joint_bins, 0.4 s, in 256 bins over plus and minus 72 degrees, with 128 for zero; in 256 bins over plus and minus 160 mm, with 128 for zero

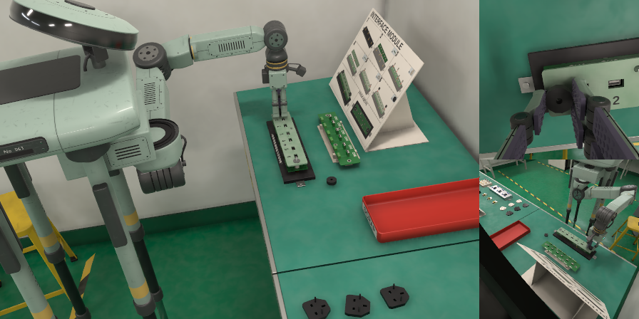R joints -89 110 85 99 69 93 4, 625 298 73, -1 0 -100, -27 -96 1, 26. Torso joints 569. Base. Camera 253 -1074 939, 13 79 -59, 96 -24 -11

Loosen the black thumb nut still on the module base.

128 129 129 128 127 126 37 35 128 128 128 128
